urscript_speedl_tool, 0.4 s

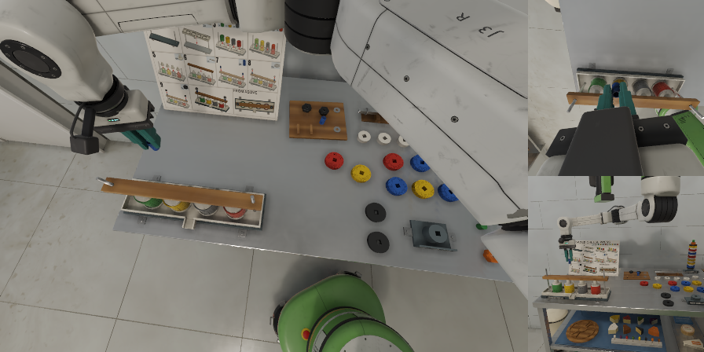R -256 377 231, 0 100 0, 99 0 14, 15. Base. Head -24 69. Camera 583, 0 93 36, 100 0 0

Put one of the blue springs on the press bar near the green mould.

speedl(in_tool([-0.079, -0.206, -0.060, 0.00, 0.00, 0.00]), a=5)
rq_move(229)
set_base([0.000, 0.000, 0.000])
set_head([0.00, 0.00])
